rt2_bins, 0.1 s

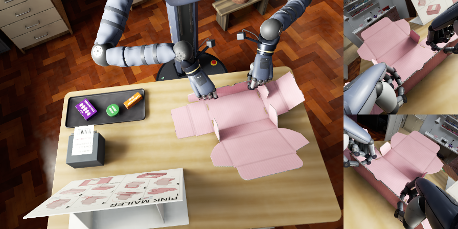R 511 -70 47, -4 20 -98, 98 20 0, 0, tips 19 36 106, 20 52 108, 7 45 63, -10 43 56, -22 42 51. L 522 89 47, -6 -20 -98, -95 31 0, 0, tips 18 -37 106, 20 -52 108, 7 -45 63, -10 -42 56, -22 -42 51. Camera 1003 -280 943, -45 4 -89, 28 95 -10

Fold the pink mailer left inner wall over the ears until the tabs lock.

0 127 130 128 128 128 128 255 128 128 128 128 128 128 128 128 128 128 128 128 128 128 128 128 130 128 128 128 127 255 128 129 129 128 127 129 128 128 128 128 128 128 128 128 128
